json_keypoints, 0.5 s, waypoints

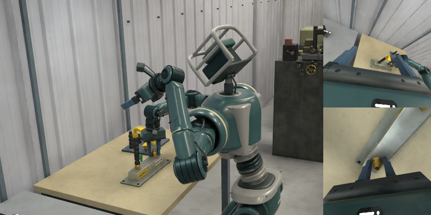R 415 -27 65, 1 0 -100, 65 76 0, 33. L 260 338 447, 87 -21 -46, -8 -96 28, 110. Base. Camera -496 1464 790, 48 -83 -27, -87 -48 -5
{"right": {"points": [414.2, -26.7, 185.4, 398.0, -47.2, 65.3, 432.7, -6.9, 65.5]}, "left": {"points": [155.9, 362.4, 502.2, 254.5, 275.5, 465.5, 265.0, 399.9, 429.4]}, "base": [0.0, 0.0, 0.000]}

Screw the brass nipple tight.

{"right": {"points": [414.2, -27.3, 185.3, 412.5, -36.7, 65.3, 418.1, -17.3, 65.4]}, "left": {"points": [155.8, 362.7, 502.1, 254.4, 275.7, 465.5, 265.0, 400.1, 429.3]}, "base": [0.1, 0.0, 0.000]}
